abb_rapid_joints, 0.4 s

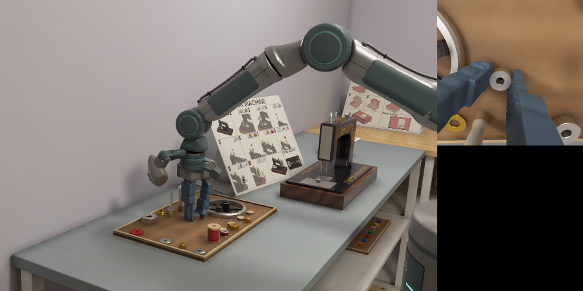R joints 12 58 72 0 51 29, 696 -143 20, -1 0 -100, 66 76 0, 24. Torso joints 167. Base. Camera 498 1157 521, 10 -97 -23, -99 -11 5
MoveAbsJ [12.1,57.6,71.7,0.0,50.8,28.8], vmax, fine, tool0;
g_MoveTo 24.0;
Set_torso [167.2];
Set_base [0.0,0.0,0.0];

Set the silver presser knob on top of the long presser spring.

MoveAbsJ [12.3,55.1,72.1,0.1,53.1,28.7], vmax, fine, tool0;
g_MoveTo 21.4;
